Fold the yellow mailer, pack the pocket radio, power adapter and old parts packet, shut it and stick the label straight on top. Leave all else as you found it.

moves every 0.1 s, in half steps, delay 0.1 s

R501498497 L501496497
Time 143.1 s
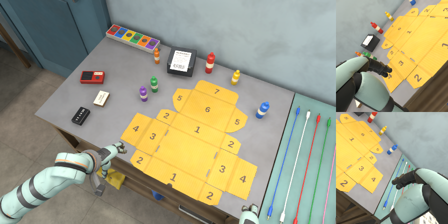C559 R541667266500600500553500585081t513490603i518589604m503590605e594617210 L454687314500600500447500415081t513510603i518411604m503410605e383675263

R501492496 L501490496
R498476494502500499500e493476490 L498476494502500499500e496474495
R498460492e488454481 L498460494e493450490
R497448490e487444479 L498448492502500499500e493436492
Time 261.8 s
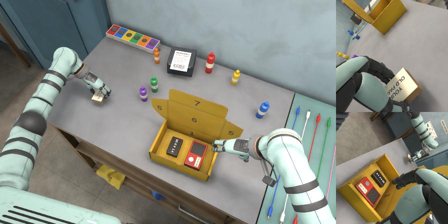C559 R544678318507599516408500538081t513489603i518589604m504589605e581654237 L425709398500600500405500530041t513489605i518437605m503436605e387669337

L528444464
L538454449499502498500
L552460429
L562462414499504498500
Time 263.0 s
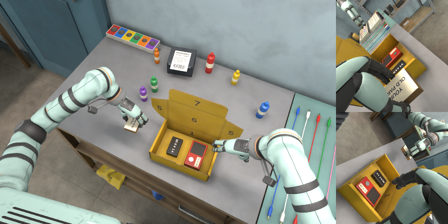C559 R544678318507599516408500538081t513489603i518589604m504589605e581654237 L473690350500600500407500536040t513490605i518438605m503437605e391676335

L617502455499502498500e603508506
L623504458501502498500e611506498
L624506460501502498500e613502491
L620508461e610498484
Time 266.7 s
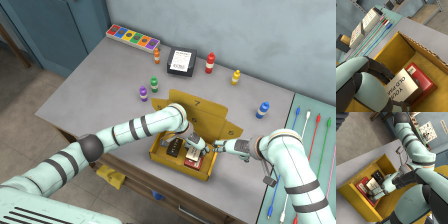C559 R545678318506599516408500538081t513489603i518589604m504589605e581654237 L522714335500600500408500538040t513490605i518438605m503437605e432683325

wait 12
R496490499501502502500 Lt500489499
R489454505497514513500 L496496499t500495500i500504500m500502500
R482414511494528524500 L496492499t500501500i500499500m500499500
R473396515494538533500 L496482499
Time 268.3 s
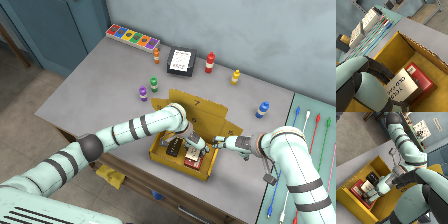C559 R543668319499599513413492548081t513489603i518589604m504589605e582650238 L521714335500600500408500538042t512491605i518437606m503437606e432683325

R465400524497540538500 L498470499t500501500i500498500m500498500
R466436544507532533500 L498448499t500502500i500498500m500498500
R470474568513524528500 L498430501t500503500i500497500m500497500
R476492593517518525500 L498428501t500508500i500489500m500490500
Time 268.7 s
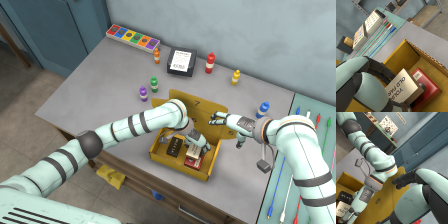C559 R535654329478596519431471567081t513489603i518589604m504589605e580648243 L521704335501600500408500538046t512493605i518434606m503434606e432679328

R480496608521516524500 L496434499t500512500i500485500m500485500
R485498593517512518500 L488454503500492500500t500515499i500482500m500481500
R488498567513508511500 L478474504500484500500t500512498i500485498m500484499e485500506
R493498535 L464482505500472500500e467514507
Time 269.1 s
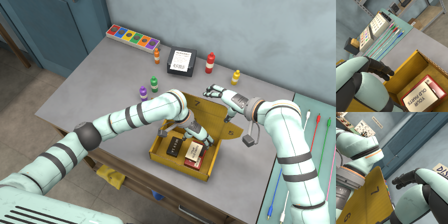C559 R532653349467589531443455568081t513489603i518589604m504589605e574654255 L519694335500600500405500532080t512508604i518415605m503415606e431675331

L453486508500460500500
R496498499502502499500 L441488511500450500500m500498500
L433490513498442501500i500499500
L427492515498436501500
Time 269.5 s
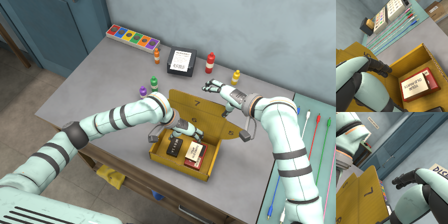C559 R532653350467588533444453568081t513489603i518589604m504589605e573654256 L507692338501600500400501496081t512511603i518411604m503410605e417678334

L426492517500432500500e437506506
L428492517500430500500
L432494516498430501500
L439494514498432501500
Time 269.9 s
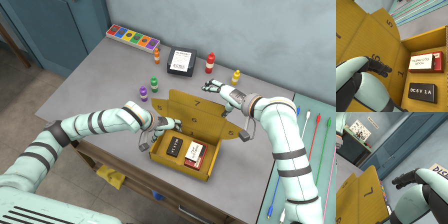C559 R532654351467588533444453568081t513489603i518589604m504589605e573654256 L492691342501600500415501447081t512511603i518411604m503410605e404678335

L449494511499438502500
R499498498 L463496508499448502500
L478500504501456502500e507492504
L495514503500462500500e520506499
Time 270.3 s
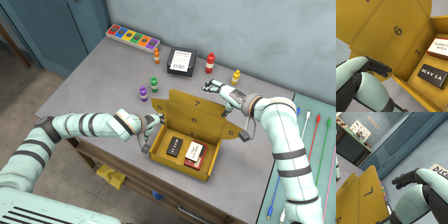C559 R532654351467588533444453568081t513489603i518589604m504589605e573655256 L483691344501600500444500417081t512511603i518411604m503410605e401675337

L509532504500468500500e527514493
L516540506502476499500
L516536504502482499500
L508522500
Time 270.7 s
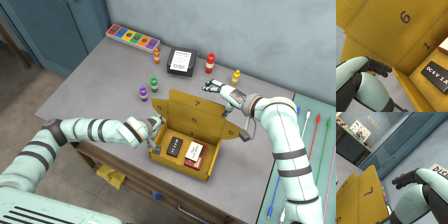C559 R532654351467588533444453568081t513489603i518589604m504589605e573655256 L486699345501600501461501408081t512511603i518411604m503410605e406678335

hold
L498498499500500500500
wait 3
R497496497 L499496498
hold
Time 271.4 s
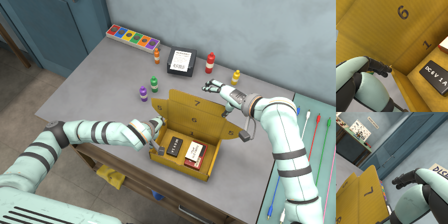C559 R532654351467588533444453568081t513489603i518589604m504589605e573654256 L487700346501600501462501408081t512511603i518411604m503410605e407679335

R498496499 L499496498
hold
R498496499
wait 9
R498510499500498500500 L499508496
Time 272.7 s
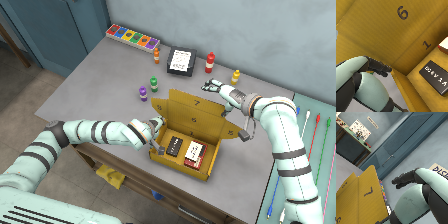C559 R532653351467588533444453568081t513489603i518589604m504589605e573654256 L487700346501600501462501408081t512511603i518411604m503410605e407679335

R498524499500496500500 L499522496
R498530499500494500500 L497528497
R498530499502488499500 L497524497
R493520498505474497500 L498514499
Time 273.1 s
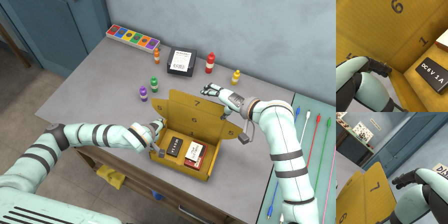C559 R532660350465588532440453565081t513489603i518589604m504589605e572659256 L487705345501600501462502408081t512511603i518411604m503410605e406681333

R490510494511462493500
R491504488525470485500 L498510501499500502500t501499500m501501501
R489504482538486480500
R490506476552496476500t499500500
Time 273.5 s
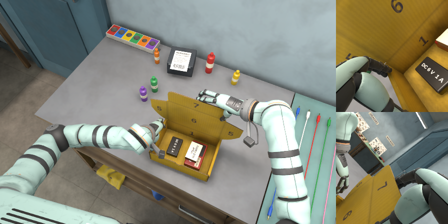C559 R530661348467585540424451543081t515489603i517590604m504589605e570663256 L487705345500600502462502408081t512512603i518411604m503410604e406681333

R489508474564502475500 Lt501498501
R488512476566502475500t496501500i502498501
R489518480565500473500t494501500 Lm501502502
R490522484565500473500t493501500i503496502
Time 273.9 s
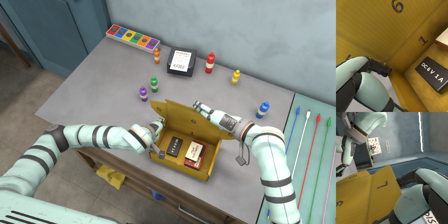C559 R528663343482562577415451520081t517489603i515592603m504589605e568680245 L487705345500600502462502408081t513511603i518411604m503409605e406681333

R492526486565500471500t492501500
R493528489565500471500i504495502
R494528493565500471500t494501499
R498530499564500469500i504495502 Lt501498500m500502501
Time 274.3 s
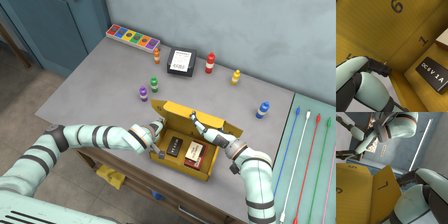C559 R527667341490521597407464498081t513489603i516590604m504589605e556699237 L487705345501600502462502408081t513511603i518411604m504410605e406681333

R501530504564500469500i504495502 L498510499
R502528506558500470500t494502500i504495502 Lt500498500m500503501
R502526508553500472500t495503500
R502522508547500473500t496504500
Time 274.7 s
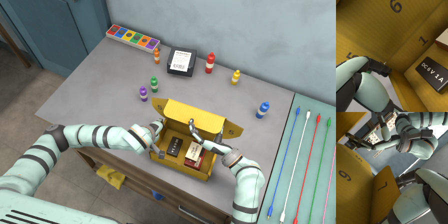C559 R527672342489480597402487486081t512489602i519589604m504589605e540709238 L487705345500600502462502408081t513511603i518411604m503409605e406681333

R504518507540502477500t495505500 Lt500497501
R504512507528502482500t496505500 Lt501496501
R502506508519502487500t495505500 Lm501504501
R501498504505502495500t497504500 Lt501495501
